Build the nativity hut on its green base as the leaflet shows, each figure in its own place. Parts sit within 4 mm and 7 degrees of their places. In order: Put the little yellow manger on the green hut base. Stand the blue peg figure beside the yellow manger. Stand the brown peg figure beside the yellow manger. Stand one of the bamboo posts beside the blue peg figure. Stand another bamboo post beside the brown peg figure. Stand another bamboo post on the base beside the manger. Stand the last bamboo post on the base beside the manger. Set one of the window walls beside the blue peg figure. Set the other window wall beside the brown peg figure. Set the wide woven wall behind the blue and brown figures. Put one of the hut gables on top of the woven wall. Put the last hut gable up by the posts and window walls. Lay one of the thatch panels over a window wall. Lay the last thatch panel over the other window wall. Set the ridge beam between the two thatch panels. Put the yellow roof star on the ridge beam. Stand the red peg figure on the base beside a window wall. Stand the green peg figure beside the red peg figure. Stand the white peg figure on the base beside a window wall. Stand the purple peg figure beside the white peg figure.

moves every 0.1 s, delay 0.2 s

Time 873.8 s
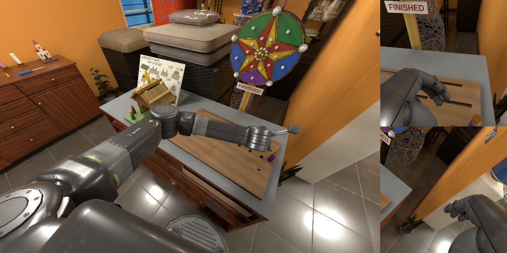C547 R623536286500600500550500587096t515488623i521606624m504606625r487607622l472604602e618511190 L589618331556582490483500401038t515480625i524427625m506427626r490460566l479461559e481574323 E520546

L506517499
L497511501
hold
hold
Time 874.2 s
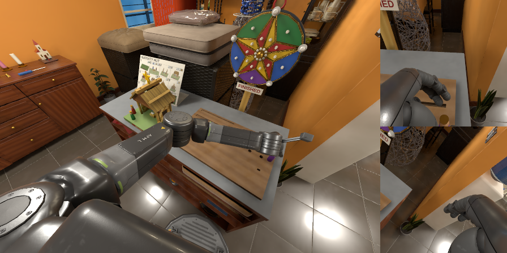C547 R623536286500600500550500587096t515488623i521606624m504606625r487607622l472604602e617511190 L597624329557581486477500403038t515480625i524427625m506427626r490460566l479461559e485577320 E520546

hold
hold
L499499500
hold
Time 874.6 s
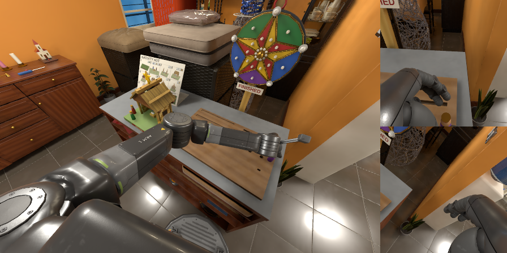C547 R623536286500600500550500587096t515488623i521606624m504606625r487607622l472604602e618512190 L597624329557581486477500403038t515480625i524427625m506427626r490460566l479461559e485577320 E520546

L498499500
hold
hold
L498506500
L497513499
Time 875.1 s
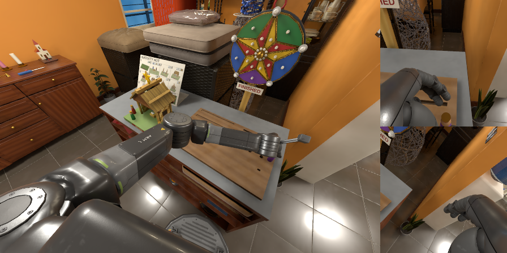C547 R623536286500600500550500587096t515488623i521606624m504606625r487607622l472604602e618511190 L597624329557581486477500403038t515480625i524427625m506427626r490460566l479461559e485577320 E520546

L497521499
L497525500500499499500e499523490
L498524500e500522489
L499518499
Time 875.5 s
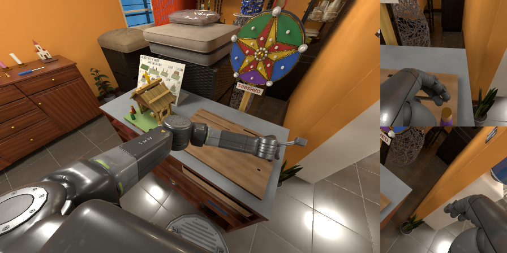C547 R623536286500600500550500587096t515488623i521606624m504606625r487607622l472604602e618511190 L596631329557581487477500403038t515480625i524427625m506427626r490460566l479461559e484583318 E520546

L499509500500500500500
hold
hold
hold
